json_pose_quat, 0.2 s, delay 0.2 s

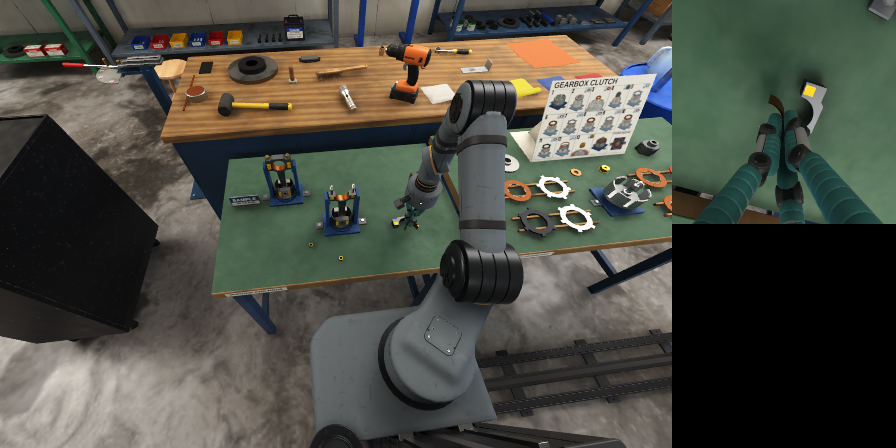R 517 -166 51, 1 1 -100, 42 91 1, 4. Camera 9 160 858, 55 -7 -83, -12 -99 0
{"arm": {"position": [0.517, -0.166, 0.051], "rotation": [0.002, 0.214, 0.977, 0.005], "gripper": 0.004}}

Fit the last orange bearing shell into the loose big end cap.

{"arm": {"position": [0.525, -0.162, 0.025], "rotation": [0.004, 0.211, 0.977, 0.001], "gripper": 0.000}}
